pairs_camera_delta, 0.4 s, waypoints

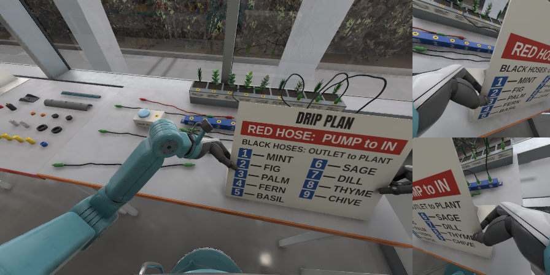R 472 135 398, -86 42 30, 15 -34 93, 0, tips 15 37 124, 17 53 125, 7 45 63. L 82 80 444, 76 64 11, -16 34 -93, 0, tips 15 -35 125, 17 -50 125, 6 -43 63. Base. Head 0 50. Camera 495, 0 -64 -77

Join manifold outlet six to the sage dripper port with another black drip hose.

R: position x=+0 y=+0 z=+0 grip=+10 thumb thumb_x=+0 thumb_y=-9 thumb_z=+0 index index_x=-1 index_y=+10 index_z=+0 middle middle_x=+0 middle_y=-1 middle_z=+6 | L: position x=+0 y=+0 z=+0 grip=+16 thumb thumb_x=+0 thumb_y=+9 thumb_z=-1 index index_x=-2 index_y=-19 index_z=-1 middle middle_x=+0 middle_y=+0 middle_z=+6
